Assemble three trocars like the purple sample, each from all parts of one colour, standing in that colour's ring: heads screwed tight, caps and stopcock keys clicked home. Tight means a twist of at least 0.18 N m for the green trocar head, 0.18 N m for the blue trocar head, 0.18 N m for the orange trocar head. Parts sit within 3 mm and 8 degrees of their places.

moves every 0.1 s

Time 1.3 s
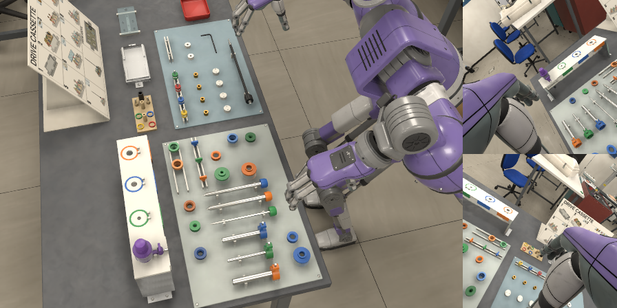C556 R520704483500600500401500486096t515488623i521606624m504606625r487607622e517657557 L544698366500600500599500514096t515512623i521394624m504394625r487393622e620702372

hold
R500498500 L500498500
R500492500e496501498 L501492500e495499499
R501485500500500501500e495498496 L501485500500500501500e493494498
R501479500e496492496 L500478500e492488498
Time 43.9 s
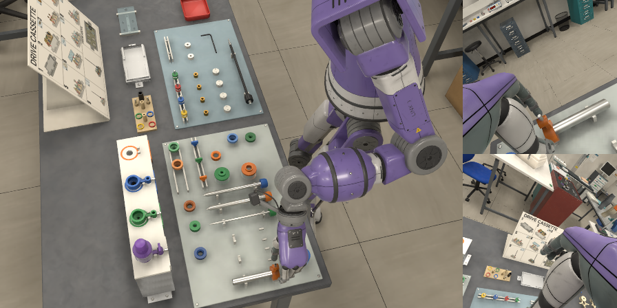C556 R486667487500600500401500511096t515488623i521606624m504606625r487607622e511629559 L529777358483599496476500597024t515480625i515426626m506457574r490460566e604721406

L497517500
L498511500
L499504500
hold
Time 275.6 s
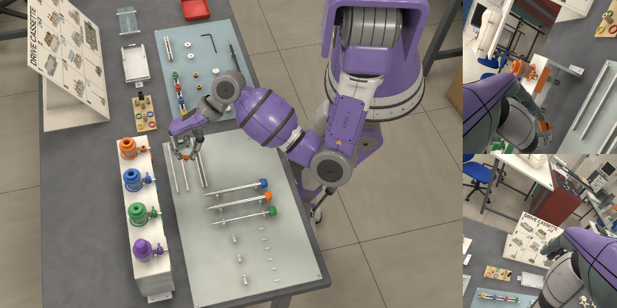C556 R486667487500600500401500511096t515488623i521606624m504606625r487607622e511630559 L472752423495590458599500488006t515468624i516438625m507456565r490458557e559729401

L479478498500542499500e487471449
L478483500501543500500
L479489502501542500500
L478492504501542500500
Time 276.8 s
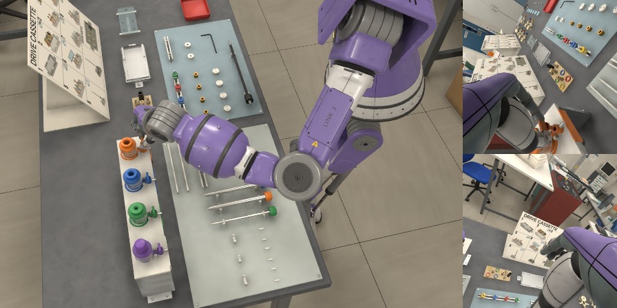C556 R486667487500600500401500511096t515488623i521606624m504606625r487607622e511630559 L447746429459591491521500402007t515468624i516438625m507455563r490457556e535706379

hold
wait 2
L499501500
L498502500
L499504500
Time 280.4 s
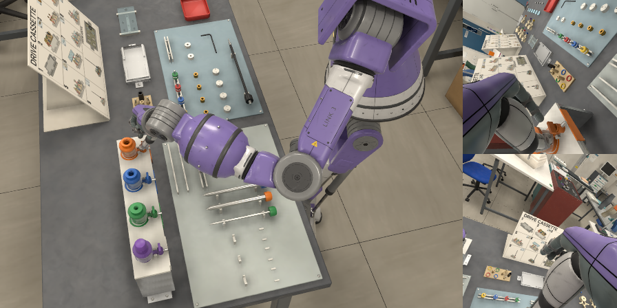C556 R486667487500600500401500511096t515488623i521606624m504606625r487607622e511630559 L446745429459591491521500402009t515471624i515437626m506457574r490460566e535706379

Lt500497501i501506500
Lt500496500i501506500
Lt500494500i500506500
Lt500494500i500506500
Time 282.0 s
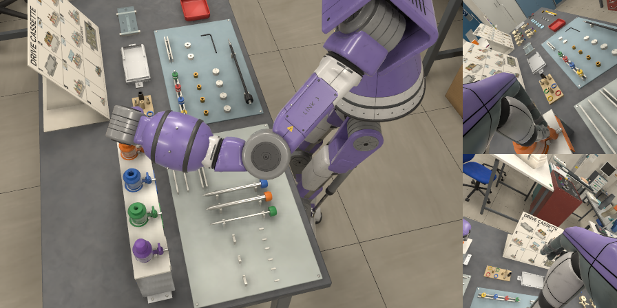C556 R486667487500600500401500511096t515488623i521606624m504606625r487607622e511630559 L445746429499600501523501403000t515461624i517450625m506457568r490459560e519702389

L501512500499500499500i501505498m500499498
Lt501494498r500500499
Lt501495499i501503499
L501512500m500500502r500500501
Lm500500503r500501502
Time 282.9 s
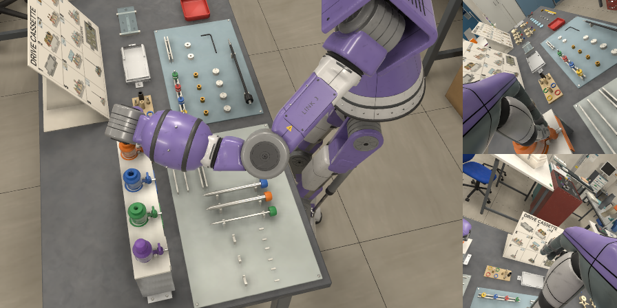C556 R486667487500600500401500511096t515488623i521606624m504606625r487607622e511630559 L445746429500600500523500403000t515461625i517451625m506456570r490460562e518702389

L502483494t501496499i500501500
L503476483t501494498i500503499m500500501r500500501
L507482471t501492498i501507498m500500498r500500499
L509492463m500500497r500500497
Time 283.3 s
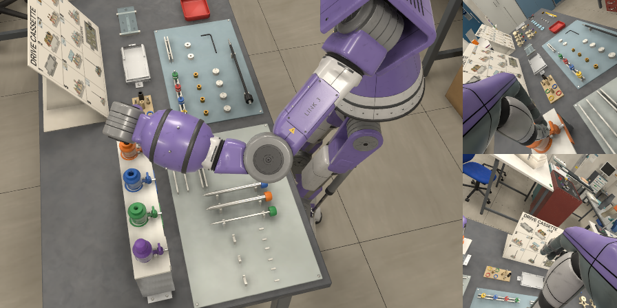C556 R486667487500600500401500511096t515488623i521606624m504606625r487607622e511629559 L447739423500600500523500403000t515460624i517449625m506456571r490459564e520699384

L510500458t501493498m500500497
L509504456t500496499i500502499r500499498
L508511466t500497499i500501500m500500501r500500501
L504518482t500498499i501500500m500500503r500500503
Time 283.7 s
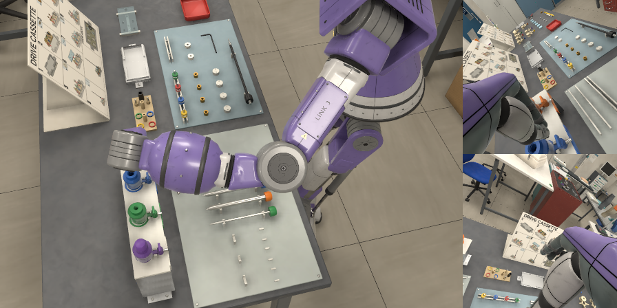C556 R486667487500600500401500511096t515488623i521606624m504606625r487607622e511629559 L451740407500600500524500403000t514461625i517450625m506456569r490459561e525697377

L502523495i500499500m500500504r500501504
L500518500t501495499i500502500
L500513501t501496499r500500501
L500511500t501494498i501503499
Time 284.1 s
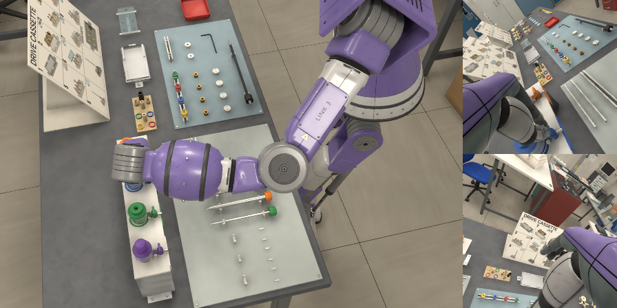C556 R486667487500600500401500511096t515488623i521606624m504606625r487607622e511629559 L451746406500600501523501403000t514461625i517450625m506456572r490460565e526699378

L500513500t501492497i501508497m500500497r500499498
Lt501491498i501509497r500500497
Lm500500497r500500497
Lm500500497r500500497
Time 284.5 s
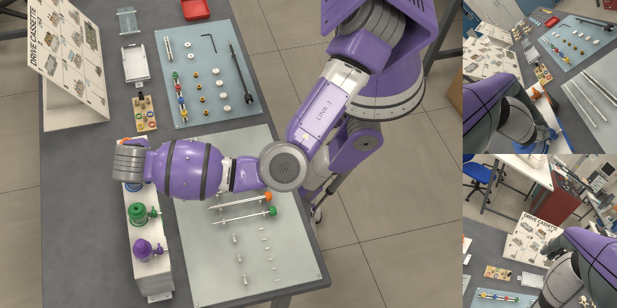C556 R486667487500600500401500511096t515488623i521606624m504606625r487607622e511630559 L451747406499600501524501403000t514462625i517452625m506456569r490459562e526699379

hold
hold
L501499499
L501487497m500500499r500499499
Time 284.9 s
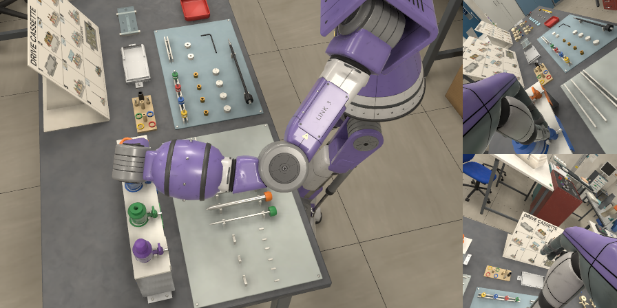C556 R486667487500600500401500511096t515488623i521606624m504606625r487607622e511630559 L451746406500600500523500403000t514462625i517452625m506456567r490459560e526699379

L502478489t501496499i499498501
L505476478i500498501m500500503r500500502
L509487467m500501505r500501504
L510496461t502492498i501505499r500501504
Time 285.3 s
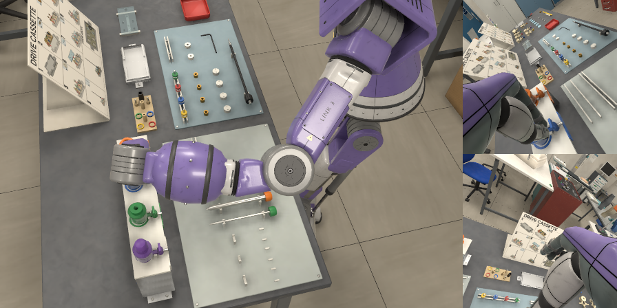C556 R486667487500600500401500511096t515488623i521606624m504606625r487607622e511629559 L453739398500600500523500403000t514461625i517448626m506456570r490459561e528695374

L510503457t501491498i501507498m500500499r500500501
L509507461t501493498r500499498
L506514475t501496498i500503499r500500498
L503520490t501495498m500500501r500501500
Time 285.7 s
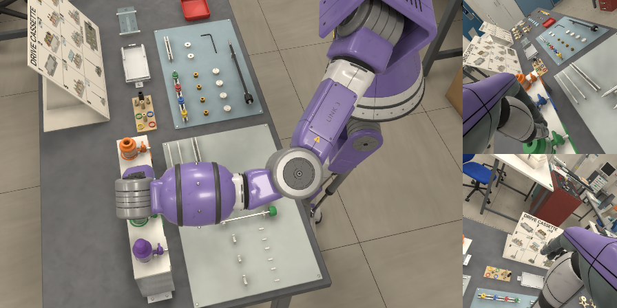C556 R486667487500600500401500511096t515488623i521606624m504606625r487607622e511629559 L456740384500600500523500403000t514460625i517449625m506456569r490459562e530692371

L500521500i501504499
L500516500m500500501r499500500
L500511500m500500499r500499499
L501513500t501493498i501510497m500500498
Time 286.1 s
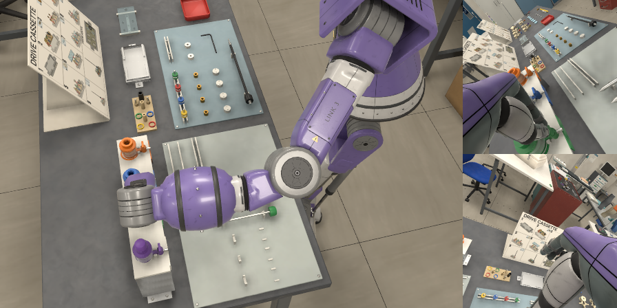C556 R486667487500600500401500511096t515488623i521606624m504606625r487607622e511629559 L457746383499600500524500403000t514459624i517448626m506456570r490459561e530694373

Lm500500497r500499498
L500513500
hold
Lr500500499
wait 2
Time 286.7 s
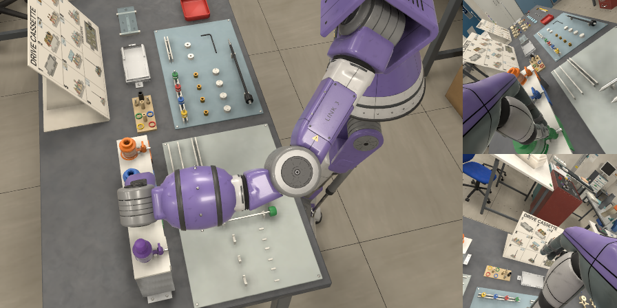C556 R486667487500600500401500511096t515488623i521606624m504606625r487607622e511630559 L457746383500600500523500403000t514460625i517449626m506456567r490458559e529694373

L504498499t501495498i501508497
L511485498t501504500i500497500m500500503r500501503
L528480495t501515500i499485500m500500506r500501505e534488475
L547484493t501517500i498479500m500500506r500501506e551477466
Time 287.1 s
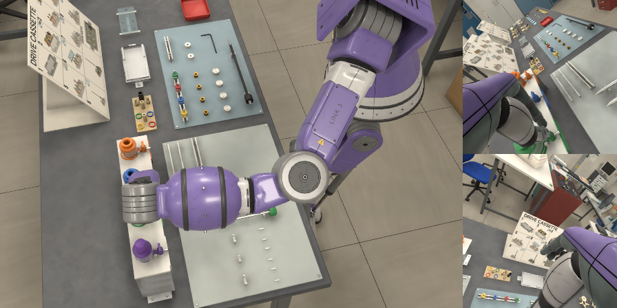C556 R485667487500600500401500511096t515488623i521606624m504606625r487607622e511630559 L461742382500600500523500403000t515465625i516445625m506457570r490459562e536692368

L555497497500503501500m500500504e554473468
L552505502501508503500i499492500e548476477
L549513507501512504500t500502500r500500501e543494489
L553518510503519508500e549515500
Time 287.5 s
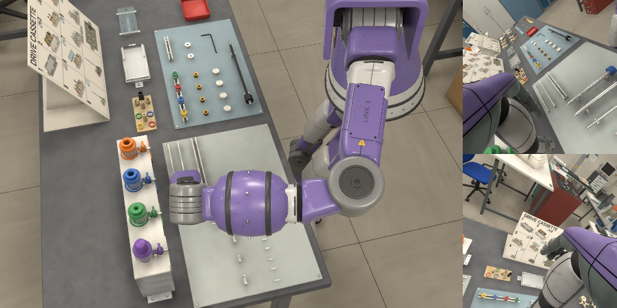C556 R486667487500600500401500511096t515488623i521606624m504606625r487607622e511629559 L482743382495600500514500401020t515478624i515429625m506457574r490460566e556684358

L562523511505525513500e557526508
L567525511510522516500
L568526512515513515500
L565527512519496512500
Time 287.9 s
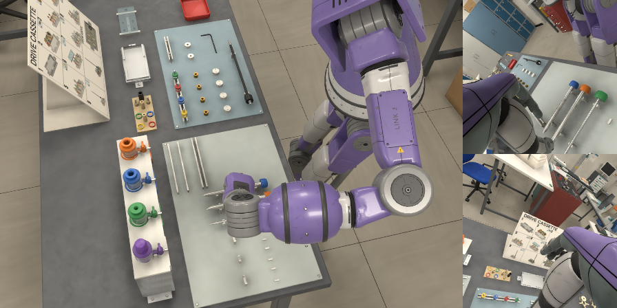C556 R486667487500600500401500511096t515488623i521606624m504606625r487607622e511629559 L504751387479597512487510401021t515478625i515429625m506457574r490460566e582695364

L564529513521483510500
L557534514520473507500
L548541515518470505500
L526540513511479502500e525518543
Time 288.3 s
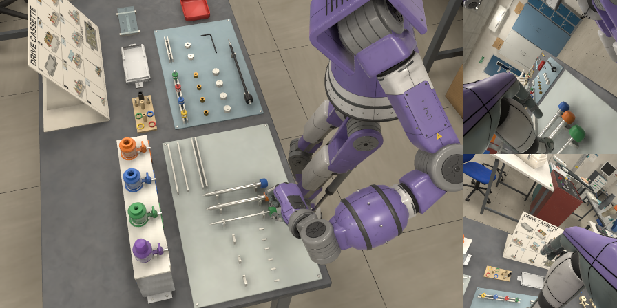C556 R486667487500600500401500511096t515488623i521606624m504606625r487607622e511630559 L530765394457585530514539409021t515478625i515429625m506457574r490460566e610706387

L508536510504490500500e503513519
L497522505500498500500e494508504
hold
hold
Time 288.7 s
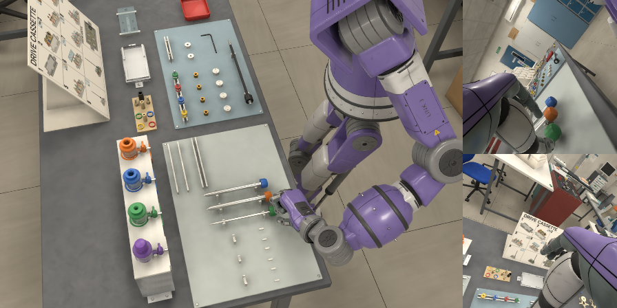C556 R486667487500600500401500511096t515488623i521606624m504606625r487607622e512629559 L531775397454584529521543412021t515478625i515429625m506457574r490460566e610710393

L501500500
hold
hold
L496507502
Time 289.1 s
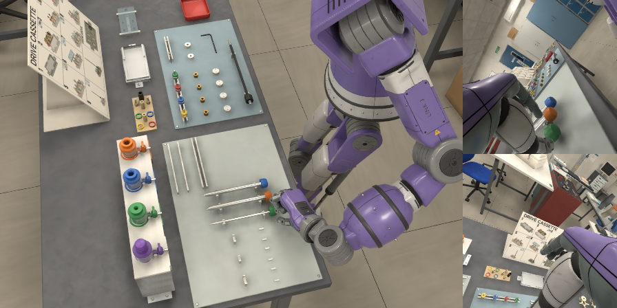C556 R486667487500600500401500511096t515488623i521606624m504606625r487607622e512629559 L532775397454584529521542412021t515478625i515429625m506457574r490460566e610710393

L493513504
L492515505
L493514505
L495509503
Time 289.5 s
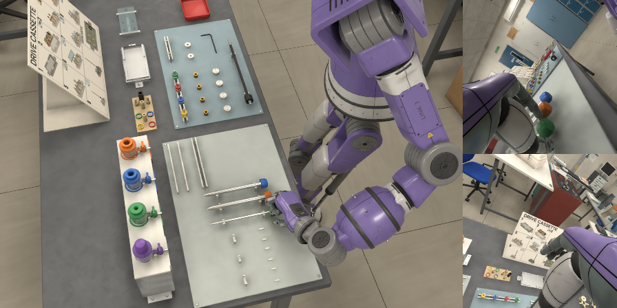C556 R486667487500600500401500511096t515488623i521606624m504606625r487607622e512629559 L529780398454584529521542412021t515478625i515429625m506457574r490460566e606713393

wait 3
Lt501502500
hold
Lt502503500
hold
Lt501500501i500503500
Lt501497501i500505500
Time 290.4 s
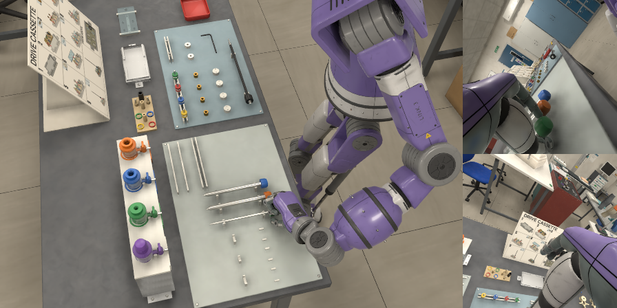C556 R486667487500600500401500511096t515488623i521606624m504606625r487607622e512629559 L528781399454584529521542412019t514477624i515429625m506457574r490460566e606713393

Li500505500
Lt501495500i500505500
Lt500495500i500505500
Lt500495500i500503500
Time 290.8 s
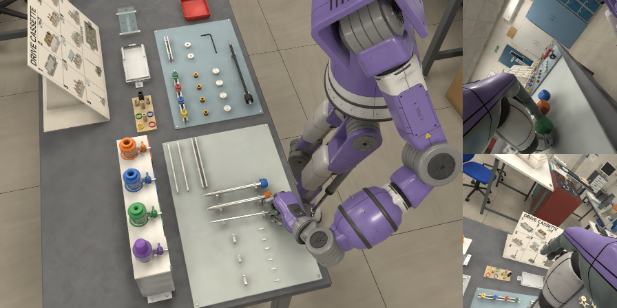C556 R486667487500600500401500511096t515488623i521606624m504606625r487607622e512629559 L528781399454584529521542412012t515473625i515434626m506457574r490460566e606713393

Lt501496499i501506499
Lt501489497i502513496m500500498r500500498
Lt502482494i503520493m500500497r500500497
Lt502481494i503520493m500500497r500500497
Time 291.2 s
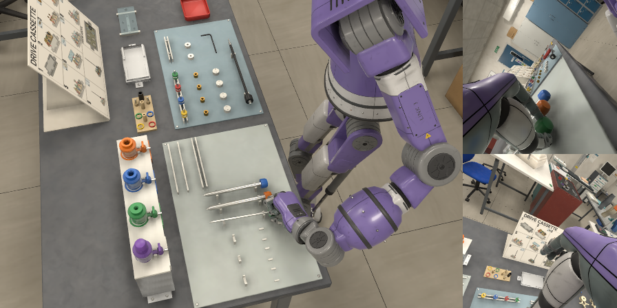C556 R486667487500600500401500511096t515488623i521606624m504606625r487607622e512629559 L528781399454584529521542412010t515471624i515436625m507457572r490460564e606713393

L500499500t502479493i503521493m500500497r500500497
L500491500m500500497r500500497
L500479500m500500497r500500497
L500463500500500498500m500500497r500499497
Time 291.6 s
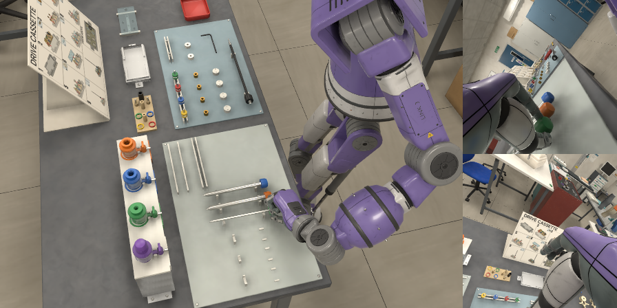C556 R486667487500600500401500511096t515488623i521606624m504606625r487607622e512629559 L528777399454584529521542412009t515470624i515436626m507456569r490460560e607712393

L498450499500500496500
L490440497500497488500m500500497r500499497
L481438496499494480500e497466462
L470442495498488476500m500500497r500499498
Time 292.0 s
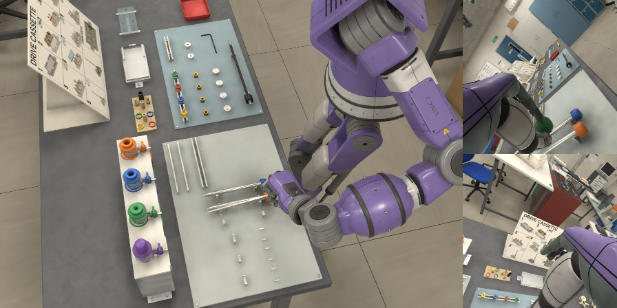C556 R486667487500600500401500511096t515488623i521606624m504606625r487607622e511629559 L525755397467591526532537413009t515470624i515436626m507456565r490458557e611701384

L461447494498482477500
L456451492501475482500
L455454491503468486500m500499499r500499500
L457457490508463490500
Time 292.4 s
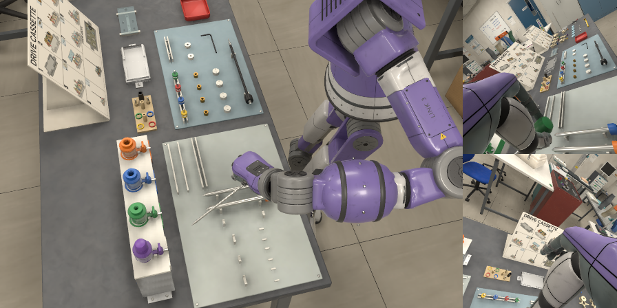C556 R486667487500600500401500511096t515488623i521606624m504606625r487607622e511630559 L509735394487597519566523429009t515470624i515436626m507456563r490457556e602690369

L459459489512459494500
L463463489517459497500e496494495
L468467490520460499500e499499499
L471471490523461500500
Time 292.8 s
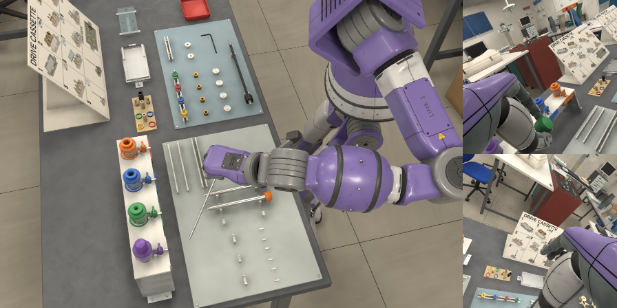C556 R486667487500600500401500511096t515488623i521606624m504606625r487607622e511630559 L493719390480593531594527480010t515470624i515436626m507455563r490457556e599687366

L472473490525461501500
L474475490526463503500
L473476490528464504500
L472480490530466505500
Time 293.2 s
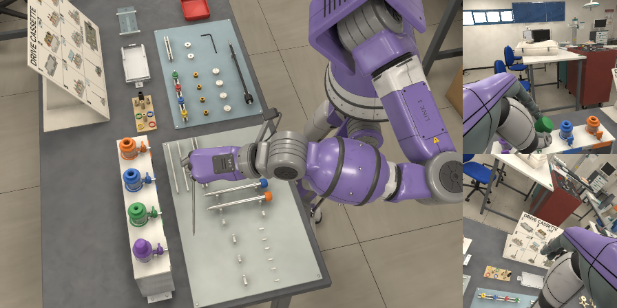C556 R486667487500600500401500511096t515488623i521606624m504606625r487607622e511630559 L483709388461580545591527532010t515470624i515436626m507455563r490457556e596695369

L469483491531467507500
L465488491532469508500
L460493491531472509500
L455498491522480507500
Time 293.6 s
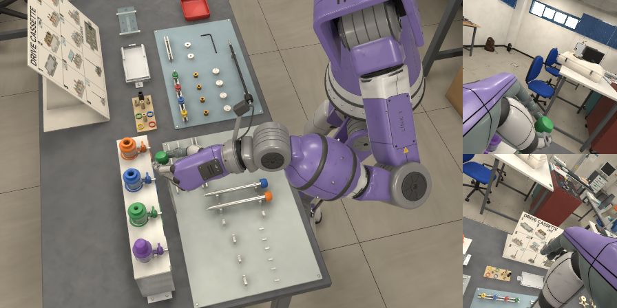C556 R486667487500600500401500511096t515488623i521606624m504606625r487607622e511630559 L466701383429550550561507579010t515470624i515436626m507455563r490457556e583714379

L453501491513489505500
L463504493505495502500
L475505494
L488504497
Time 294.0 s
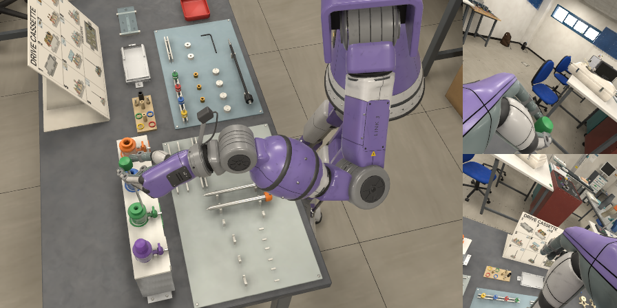C556 R486667487500600500401500511096t515488623i521606624m504606625r487607622e511630559 L451701380422540548552500585010t515470624i515436626m507455563r490457556e567719383

L496502499
Lt501481494
hold
hold
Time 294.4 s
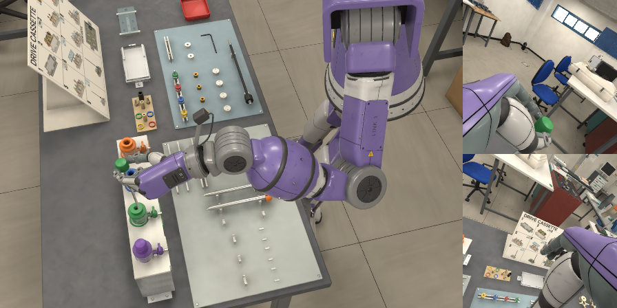C556 R486667487500600500401500511096t515488623i521606624m504606625r487607622e511630559 L450702380422541547552500586010t514470624i515436626m507455563r490457556e566719383

L501505499503500504500
L501508499506500507500
L501507499505500505500
L500502500502500502500
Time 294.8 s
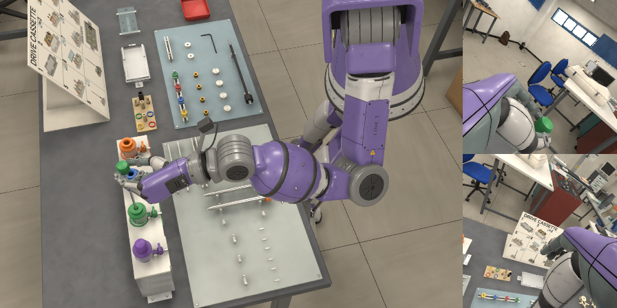C556 R486667487500600500401500511096t515488623i521606624m504606625r487607622e511630559 L450703380420533549552498585010t514470624i515436626m507455563r490457556e569721386

L500500500
hold
hold
L500500502
L500500503
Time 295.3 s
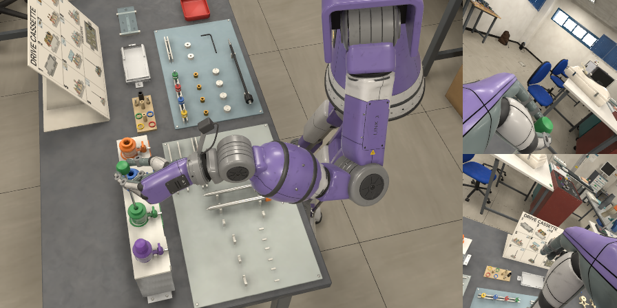C556 R486667487500600500401500511096t515488623i521606624m504606625r487607622e511630559 L450703380419533550552498585010t514470624i515436626m507455563r490457556e569721386

L500503503
L500506501
L500509500
L500510500
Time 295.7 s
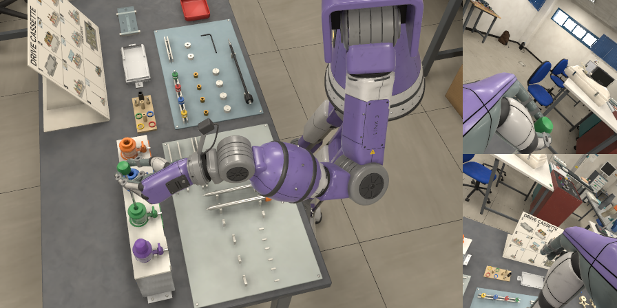C556 R486667487500600500401500511096t515488623i521606624m504606625r487607622e511630559 L450705381419533550552498585010t514470624i515436626m507455563r490457556e569722387

hold
hold
hold
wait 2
L500514498
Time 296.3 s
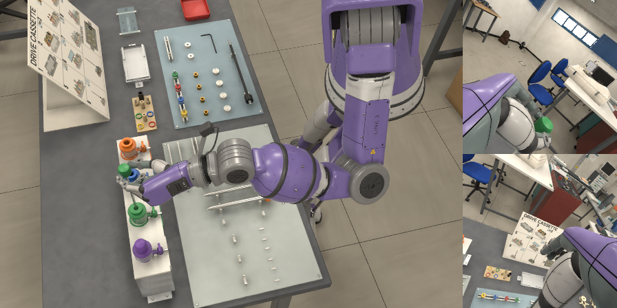C556 R486667487500600500401500511096t515488623i521606624m504606625r487607622e511630559 L450707381420533550552498585010t514470624i515436626m507455563r490457556e570722388

L500529497
L500541498
L500543500
L501544500
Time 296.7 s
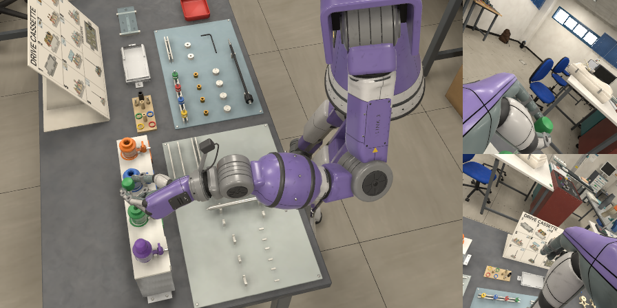C556 R486667487500600500401500511096t515488623i521606624m504606625r487607622e511630559 L450721380420532550552498585010t514470624i515436626m507455563r490457556e573724391

L501545500
L500540500
L500535500
L500528500
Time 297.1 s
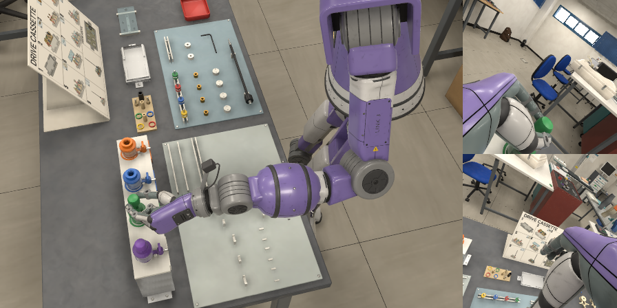C556 R486667487500600500401500511096t515488623i521606624m504606625r487607622e511630559 L450738380419532550552498585010t514470624i515436626m507455563r490457556e574725393

L500519500
L500509500
L500504500
hold
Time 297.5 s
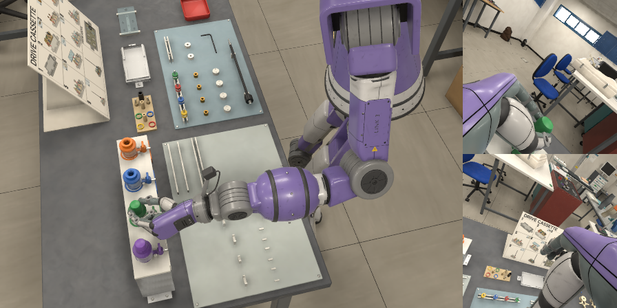C556 R486667487500600500401500511096t515488623i521606624m504606625r487607622e511630559 L450743380419532550552498585010t514470624i515436626m507455563r490457556e574725393

hold
hold
Lt501490498i502511497
Lt499500500i500501500
Lt500501500i500499500
